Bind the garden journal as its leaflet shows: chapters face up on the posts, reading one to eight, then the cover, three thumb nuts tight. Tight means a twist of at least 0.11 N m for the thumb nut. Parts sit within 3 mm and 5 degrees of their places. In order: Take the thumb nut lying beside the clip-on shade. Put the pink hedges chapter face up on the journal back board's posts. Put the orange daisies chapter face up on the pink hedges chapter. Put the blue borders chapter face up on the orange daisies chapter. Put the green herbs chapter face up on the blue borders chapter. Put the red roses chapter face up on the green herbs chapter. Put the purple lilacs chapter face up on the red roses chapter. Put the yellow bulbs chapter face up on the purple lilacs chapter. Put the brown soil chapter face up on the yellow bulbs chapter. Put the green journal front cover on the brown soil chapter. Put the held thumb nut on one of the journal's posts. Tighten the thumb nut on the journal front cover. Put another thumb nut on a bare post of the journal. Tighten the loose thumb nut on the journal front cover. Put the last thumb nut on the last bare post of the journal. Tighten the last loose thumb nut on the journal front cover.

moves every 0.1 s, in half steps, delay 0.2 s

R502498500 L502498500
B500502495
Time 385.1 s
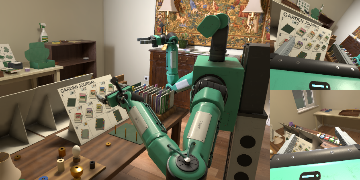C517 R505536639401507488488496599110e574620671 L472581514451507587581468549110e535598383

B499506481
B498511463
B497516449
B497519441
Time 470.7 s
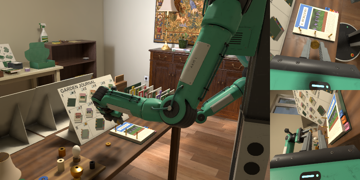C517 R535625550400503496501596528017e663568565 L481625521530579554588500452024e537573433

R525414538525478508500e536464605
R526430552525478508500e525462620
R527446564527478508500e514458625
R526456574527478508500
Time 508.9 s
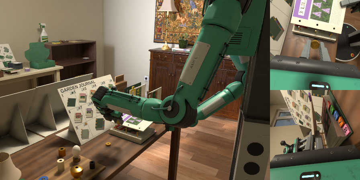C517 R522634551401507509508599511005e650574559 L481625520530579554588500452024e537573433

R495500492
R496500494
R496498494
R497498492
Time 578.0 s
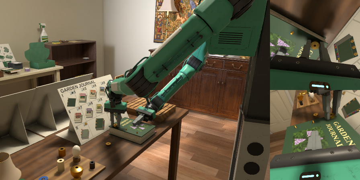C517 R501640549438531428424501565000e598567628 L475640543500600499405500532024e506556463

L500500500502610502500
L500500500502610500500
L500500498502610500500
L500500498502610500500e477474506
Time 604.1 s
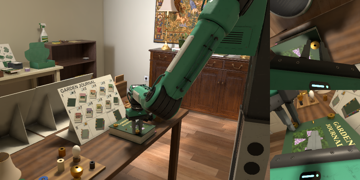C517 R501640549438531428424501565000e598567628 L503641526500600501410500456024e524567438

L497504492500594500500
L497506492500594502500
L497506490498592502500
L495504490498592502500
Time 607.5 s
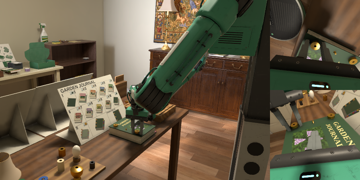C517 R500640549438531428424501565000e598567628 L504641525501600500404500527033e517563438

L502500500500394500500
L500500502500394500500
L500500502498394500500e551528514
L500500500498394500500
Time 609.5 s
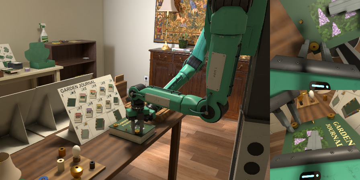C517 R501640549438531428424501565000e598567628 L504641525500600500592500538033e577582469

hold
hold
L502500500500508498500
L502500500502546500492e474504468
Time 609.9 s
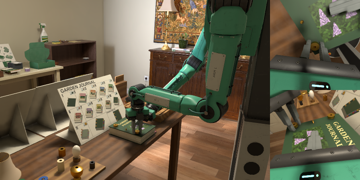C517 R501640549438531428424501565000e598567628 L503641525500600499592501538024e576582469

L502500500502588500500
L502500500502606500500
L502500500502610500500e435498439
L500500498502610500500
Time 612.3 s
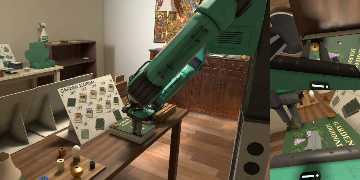C517 R501640549438531428424501565000e598567628 L503641525500600500442500582024e507555440

L504500498500610500500
L502500496500608500500
L502500496500610498500
L502500494500610498500
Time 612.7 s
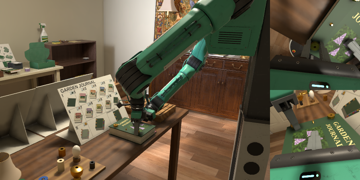C517 R501640549438531428424501565000e598567628 L503641526500600500521500598024e499547443

L500500494500610500500
L501500492500610500500
L499500492498602500500
L497500490498564500500
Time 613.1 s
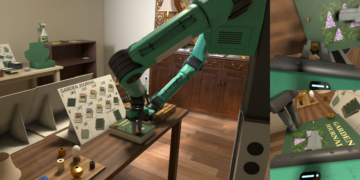C517 R501640549438531428424501565000e598567628 L504641526500600501586500550024e492539448

hold
hold
L497500492498500502500
hold
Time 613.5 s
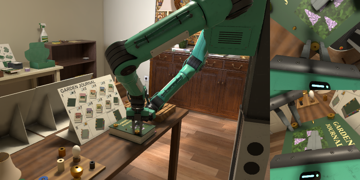C517 R501640549438531428424501565000e598567628 L504641526501600501600499503024e489534452

hold
L500500498500500500500
hold
hold
hold
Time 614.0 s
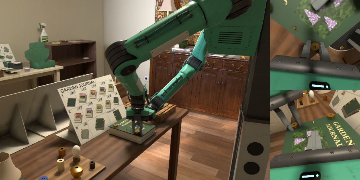C517 R501640549438531428424501565000e598567628 L504641526500600501600500503024e489534452

L500500498500500500500
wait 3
L500500500500498500514
L500500500500498500509
hold
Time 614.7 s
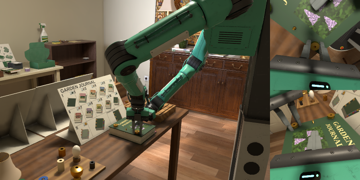C517 R501640549438531428424501565000e598567628 L504641526500600501600500502024e489534452

L498500498498470500500
L496500496496424500500
L496500496498398500500
L500500498500390500500
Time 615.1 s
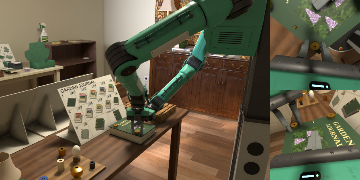C517 R501640549438531428424501565000e598567628 L504641526500600501599500511033e490535451

L502500500500392500500
L500500500498392500500
L500500500498392500500
L502500502500390500500
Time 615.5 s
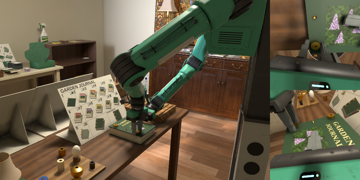C517 R501640549438531428424501565000e598567628 L504641525501600500561500579033e496543445

L502500502500390502500
L500500500498392502500
L500500500498392500500
L500500500500390500500
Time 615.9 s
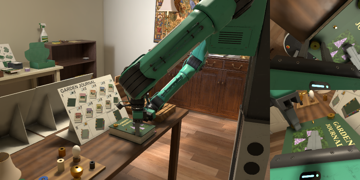C517 R501640549438531428424501565000e598567628 L504641526500600500483500598033e503552441

L500500500500390500500e539532491
L500500500498390500500
L500502502498392500500
L502502502500390500500
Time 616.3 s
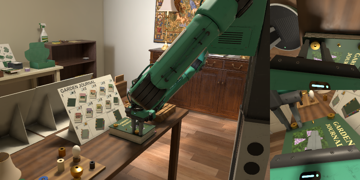C517 R501640549438531428424501565000e598567628 L504641525500600500416500554033e512559438

L500500500500390500500
L500500500498392500500
L500500500498392500500
L500500502498392500500e553530510
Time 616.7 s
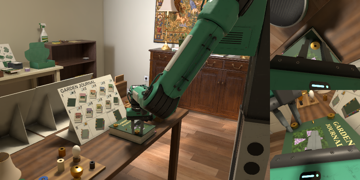C517 R501640549438531428424501565000e598567628 L504641525500600500401500484033e523567438

L500500502498390500500
L500500500498390500500
L502500500500390500500
L500500500500392500500e562524525
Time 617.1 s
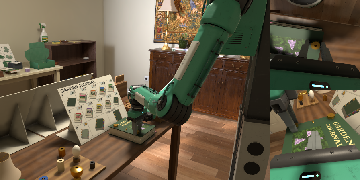C517 R501640549438531428424501565000e598567628 L504641526500600500454500411033e535574440

L500500500498392500500
L500500500498390500500
L500500502498390500500e565518541
L500500502498392500500
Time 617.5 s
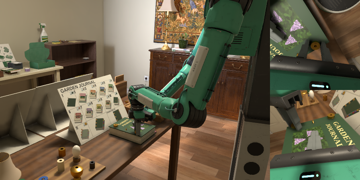C517 R501640549438531428424501565000e598567628 L504641525500600500534500406033e549580446

L498500502498390500500
L500498500498390500500e564506555
L500498500498392500500
L498500502498392500500
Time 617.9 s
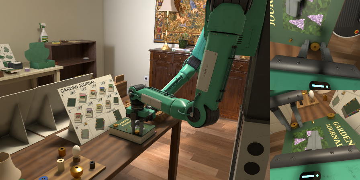C517 R501640549438531428424501565000e598567628 L504641525500600500593500462033e564583456

L500500502498420500500e542496547
L500500500498464502500
hold
L498500500500502500484
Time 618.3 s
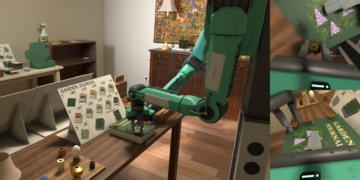C517 R501640549438531428424501565000e598567628 L504641526501600500594499535033e576582468

hold
hold
hold
hold
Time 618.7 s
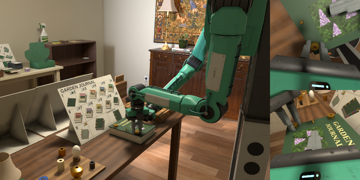C517 R501640549438531428424501565000e598567628 L503641525500600499592500538024e576582469

L502500500502528500492
L502500500502574500500
L502500500502602500500e443504437
L502500500502608500500
L500500498502610500500
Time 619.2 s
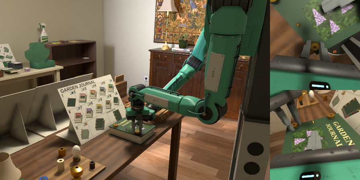C517 R501640549438531428424501565000e598567628 L504641525500600500599500513024e573583464

L500500498502610502500e432490445
L498500500502608502500
L498500500502608500500
L496500500502610500500
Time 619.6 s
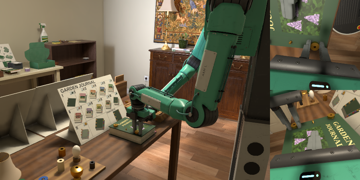C517 R501640549438531428424501565000e598567628 L504641525500600500577500436024e559582452

L496500502502610502500e429476464
L496500502504610502500
L496500502504610502500
L496500504502610500500
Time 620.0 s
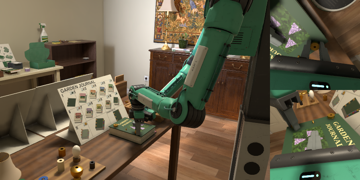C517 R501640549438531428424500565000e598567628 L504641525500600499505499400024e544578443

L496500504502610500500
L496500506504610500500
L496500506504610500500e438464493
L498500506504610500500
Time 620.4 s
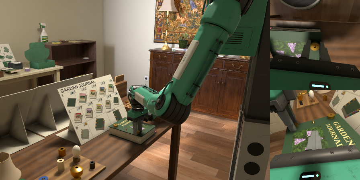C517 R501640549438531428424501565000e598567628 L504641525500600499429500429024e531572439

L498500506504610500500
L500500506504610500500
L502500506502608500500
L502500506502610500500
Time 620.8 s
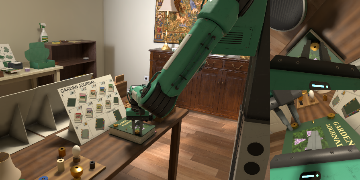C517 R501640549438531428424501565000e598567628 L504641525500600500400500505024e518564438

L502500504502610500500
L504500504502610500500e455460513
L504500502502610500500
L504500500502610498500
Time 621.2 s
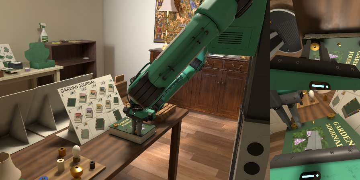C517 R501640549438531428424501565000e598567628 L503641525500600499436501577024e509556439

L504500500502610498500
L504500498502610500500
L502500496500612500500
L502500496500610500500
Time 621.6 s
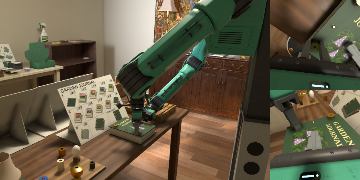C517 R501640549438531428424501565000e598567628 L503641526500600500502500600024e500548443

L502500494500608500500
L500500494500610500500
L499500492498610500500
L499500492498582500500
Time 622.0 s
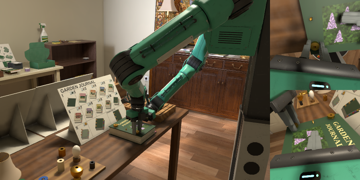C517 R501640549438531428424501565000e598567628 L504641526500600501582500558024e493540447

L497500492498538500500
hold
hold
L496498496
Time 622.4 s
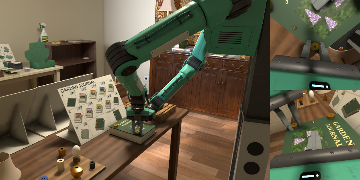C517 R501640549438531428424501565000e598567628 L504641526500600501600500503024e489535452

L498496498498500500514
L498496498498500500509
hold
hold
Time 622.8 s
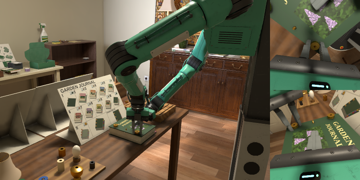C517 R501640549438531428424501565000e598567628 L504641526500600500600500503035e489535452

L500500504500492500500
L500500502500452500500
L500500500500412500500
L500500498500394500500
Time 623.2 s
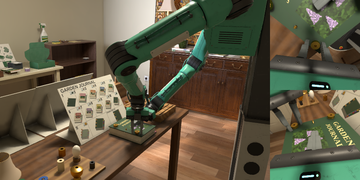C517 R501640549438531428424501565000e598567628 L504641526500600500600500510033e489535452

L500500500500392502500
L500500500498392502500e526534480
L500502500498390500500
L500500500500390500500
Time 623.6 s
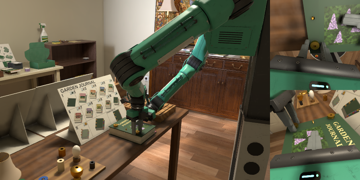C517 R501640549438531428424501565000e598567628 L504641526500600500563500577033e495542446

L500500500500390500500
L500500500500390500500
L500502500498390500500
L500500500498390500500
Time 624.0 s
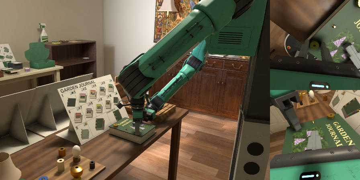C517 R501640549438531428424501565000e598567628 L504641526501600500485500599033e501550442

L500500500498390500500
L500500498498390500500
L500500500500392500500e541530493
L500500500500390502500
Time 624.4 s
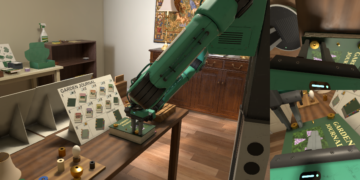C517 R501640549438531428424501565000e598567628 L504641526501600500417501556033e510558439

L500500500498390500500
L500502500498390500500
L500500500498392500500
L500500500498392500500
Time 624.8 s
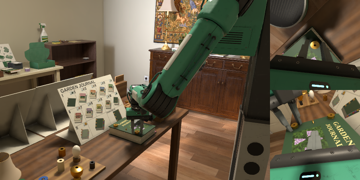C517 R501640549438531428424501565000e598567628 L503641525500600500403500476033e520565438

L500500500500390500500
L500500500500390500500e555528512
L498500500498392500500
L498500500498392500500
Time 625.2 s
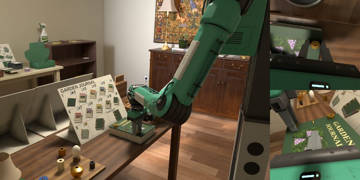C517 R501640549438531428424501565000e598567628 L503641525500600500453500412033e533573439

L500500500498390500500
L500500500498390500500
L500500500498392500500e563520535
L500500500498392500500
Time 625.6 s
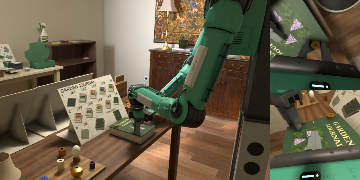C517 R501640549438531428424501565000e598567628 L503641525500600500533500406033e547578444

L498500500498392500500
L500500500498392500500e564510549
L500500500498390500500
L498500500498392500500
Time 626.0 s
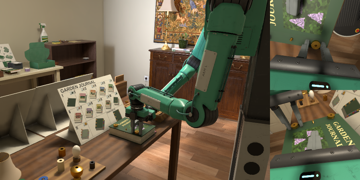C517 R501640549438531428424501565000e598567628 L503641525500600500592500460033e561582454

L498500500498400500484e554498558
L500498502498436500500
hold
L496498500500498502500
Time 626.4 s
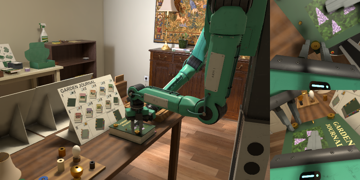C517 R501640549438531428424501565000e598567628 L504641525501600500594499534024e574583466

L496498500502508502500
L496498500502546502492
L496498500502588502500e450502446
L496498500502608502500
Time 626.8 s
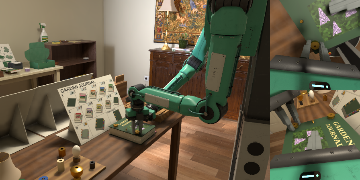C517 R501640549438531428424501565000e598567628 L504641525500600500595500533024e576583467

L496498500502612502500e431496438
L496500500502612502500
L496500500502612502500
L496500500502614502500e427484452
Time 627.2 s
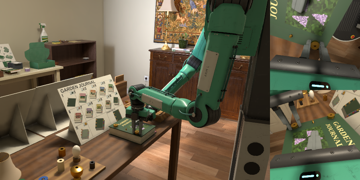C517 R501640549438531428424501565000e598567628 L504641525500600500590500456024e564583456

L496500500502614502500
L496500502502612502500
L496500502502614502500
L496500502504614500500e428470470
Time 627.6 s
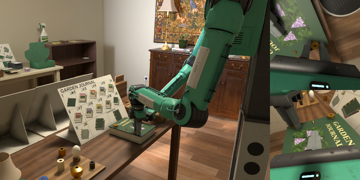C517 R501640549438531428424501565000e598567628 L504641525500600499528499404024e549580446

L496500502504612500500
L498500502502612502500
L498500502502612502500
L498500502502614500500
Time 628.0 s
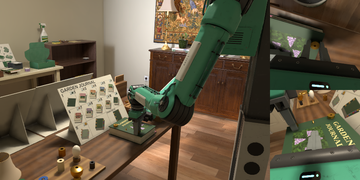C517 R501640549438531428424501565000e598567628 L504641525500600500449500414024e535574440

L498500502502612500500
L498500504502612500500e440460497
L498500504502614500500
L500500502502612500500
